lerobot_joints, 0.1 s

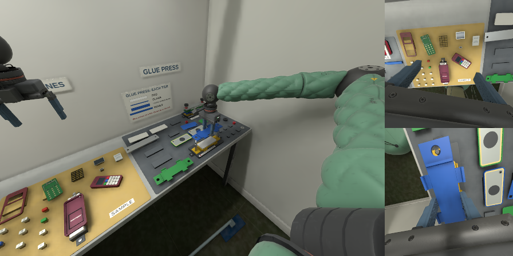R joints 115 64 -119 122 96 -79 -53, 643 -336 122, 0 0 -100, 95 30 -1, 46. L joints 109 59 -89 113 106 -101 56, 677 299 322, 0 0 -100, 0 -100 0, 110. Torso joints 579. Base. Camera 143 -34 551, 75 -31 -59, -38 -92 0
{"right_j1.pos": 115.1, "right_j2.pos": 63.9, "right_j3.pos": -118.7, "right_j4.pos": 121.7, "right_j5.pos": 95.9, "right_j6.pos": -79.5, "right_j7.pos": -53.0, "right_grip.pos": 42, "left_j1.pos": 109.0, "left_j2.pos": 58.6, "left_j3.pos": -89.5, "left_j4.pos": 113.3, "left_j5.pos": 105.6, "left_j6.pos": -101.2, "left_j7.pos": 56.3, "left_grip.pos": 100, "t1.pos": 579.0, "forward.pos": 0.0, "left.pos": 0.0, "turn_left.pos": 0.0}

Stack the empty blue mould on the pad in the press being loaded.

{"right_j1.pos": 113.8, "right_j2.pos": 63.8, "right_j3.pos": -118.9, "right_j4.pos": 121.7, "right_j5.pos": 94.7, "right_j6.pos": -78.4, "right_j7.pos": -52.8, "right_grip.pos": 35, "left_j1.pos": 109.0, "left_j2.pos": 58.6, "left_j3.pos": -89.5, "left_j4.pos": 113.3, "left_j5.pos": 105.6, "left_j6.pos": -101.2, "left_j7.pos": 56.3, "left_grip.pos": 100, "t1.pos": 578.9, "forward.pos": 0.0, "left.pos": 0.0, "turn_left.pos": 0.0}
